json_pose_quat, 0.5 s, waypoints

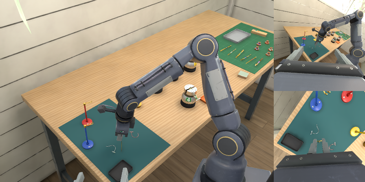R 477 -214 73, 17 -6 -98, 20 -98 10, 17. L 431 102 284, 12 -95 -28, -95 -19 23, 110. Camera 274 451 880, 16 -76 -63, -98 -22 2
{"right": {"position": [0.477, -0.214, 0.073], "rotation": [0.040, 0.991, 0.102, 0.079], "gripper": 0.017}, "left": {"position": [0.431, 0.102, 0.284], "rotation": [0.449, 0.659, -0.452, 0.400], "gripper": 0.110}}

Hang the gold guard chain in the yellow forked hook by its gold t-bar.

{"right": {"position": [0.505, -0.263, 0.130], "rotation": [0.066, 0.929, 0.348, 0.101], "gripper": 0.014}, "left": {"position": [0.431, 0.102, 0.283], "rotation": [0.448, 0.659, -0.452, 0.401]}}
